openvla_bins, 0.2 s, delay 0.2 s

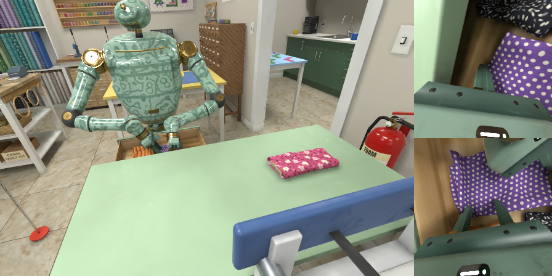R -260 70 1127, 53 66 53, 24 49 -84, 50. L -167 130 1017, 6 98 -21, -27 22 94, 0. Base. Camera 1338, -5 -86 -51

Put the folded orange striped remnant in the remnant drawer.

128 128 128 128 128 128 115 133 126 130 128 128 128 9 128 128 128
